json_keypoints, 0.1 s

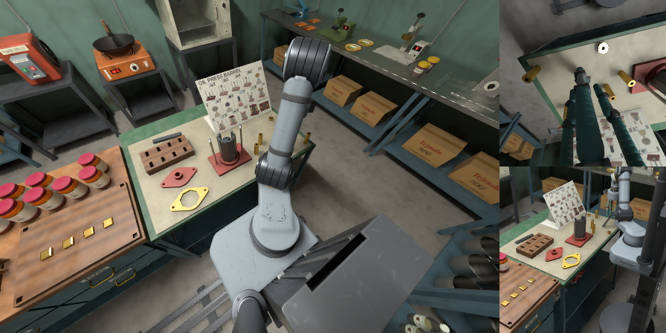R 386 -364 142, 4 -1 -100, -49 87 -3, 48. Base. Camera -1 129 746, 46 -31 -83, -56 -83 0
{"arm": {"points": [381.7, -363.3, 262.0, 403.0, -393.8, 143.0, 369.8, -334.7, 141.3]}, "base": [0.0, 0.0, 0.000]}

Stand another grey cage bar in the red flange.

{"arm": {"points": [390.4, -363.0, 264.0, 411.6, -393.4, 145.0, 378.4, -334.4, 143.2]}}
